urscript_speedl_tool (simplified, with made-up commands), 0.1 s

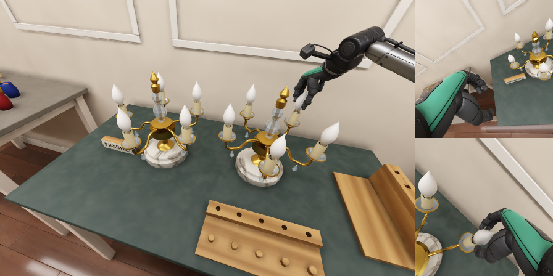R 337 266 521, -2 100 -4, 7 4 100, 38, tips 15 20 124, 24 73 126, 6 73 125, -10 41 58, -22 41 53. L -431 54 284, 0 100 0, 4 0 -100, 43, tips 15 -18 124, 24 -76 125, 6 -76 125, -10 -40 66, -21 -39 59. Base. Head -14 32. Camera 516, 2 65 76, 100 -4 0

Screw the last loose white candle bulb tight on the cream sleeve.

right: speedl(in_tool([-0.006, 0.003, -0.002, -0.01, -0.04, -2.04]), a=5)
right: rq_move(148)
right: set_thumb([0.000, 0.000, 0.000])
right: set_index([0.000, 0.000, 0.000])
right: set_middle([0.000, 0.000, 0.000])
right: set_ring([0.000, 0.000, 0.000])
right: set_little([0.002, 0.009, 0.025])
left: speedl(in_tool([0.000, 0.000, 0.000, 0.00, 0.00, 0.00]), a=5)
left: rq_move(140)
left: set_thumb([0.000, 0.000, 0.000])
left: set_index([0.000, 0.000, 0.000])
left: set_middle([0.000, 0.000, 0.000])
left: set_ring([0.000, 0.000, 0.000])
left: set_little([0.000, 0.000, 0.000])
set_base([0.000, 0.000, 0.00])
set_head([0.00, 0.00])
